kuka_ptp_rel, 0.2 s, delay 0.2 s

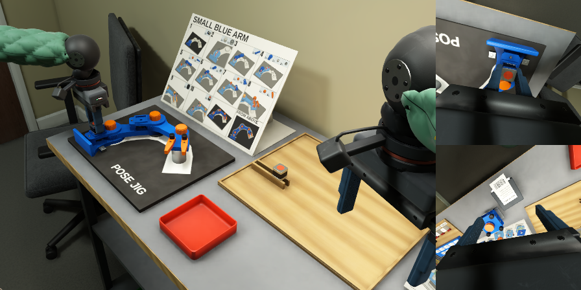R joints 111 71 -86 131 -69 103 -99, 525 -329 300, 0 0 -100, 32 95 0, 110. L joints 120 84 -125 128 89 -84 42, 549 461 71, 0 0 -100, 3 100 0, 27. Torso joints 610. Base. Camera 160 -435 663, 56 59 -58, 73 -68 1

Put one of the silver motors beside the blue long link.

L: PTP_REL {A1 -0.14, A2 -0.09, A3 -0.04, A4 0.05, A5 -0.09, A6 0.16, A7 0.13}
L: GRIP(0.8)
